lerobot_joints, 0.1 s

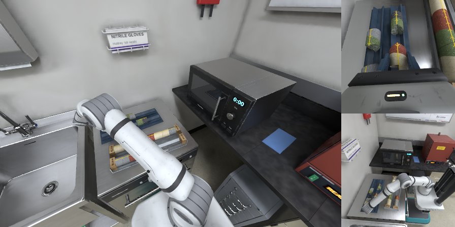R joints -29 54 75 -41 81 -44, 639 152 60, 1 -74 -67, -100 -1 -1, 47. Torso joints 485. Base. Camera -2 111 673, 65 -35 -67, -47 -88 0
{"j1.pos": -28.9, "j2.pos": 53.6, "j3.pos": 75.1, "j4.pos": -41.5, "j5.pos": 81.4, "j6.pos": -43.8, "grip.pos": 43, "t1.pos": 485.5, "forward.pos": 0.0, "left.pos": 0.0, "turn_left.pos": 0.0}

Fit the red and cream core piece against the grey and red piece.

{"j1.pos": -29.4, "j2.pos": 46.7, "j3.pos": 81.6, "j4.pos": -44.3, "j5.pos": 76.9, "j6.pos": -49.1, "grip.pos": 34, "t1.pos": 485.7, "forward.pos": -0.1, "left.pos": 0.0, "turn_left.pos": 0.0}
